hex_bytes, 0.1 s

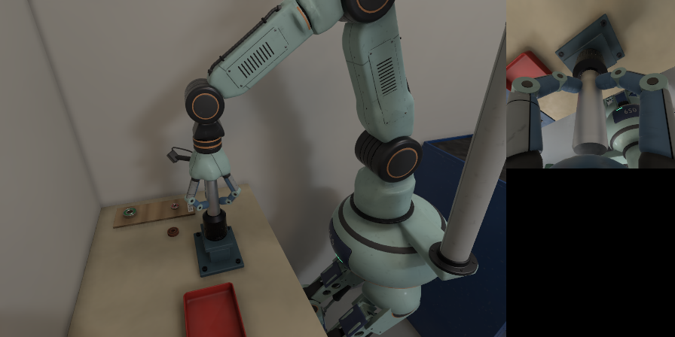R -96 411 532, 0 100 0, 72 0 69, 25, tips 0 -20 132, 20 4 132, -14 16 132. Base. Camera 570, 0 51 86, 100 0 0

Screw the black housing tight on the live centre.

8008008007FE7FF8BDEE88008008008008008007ED7EE7FF800800800
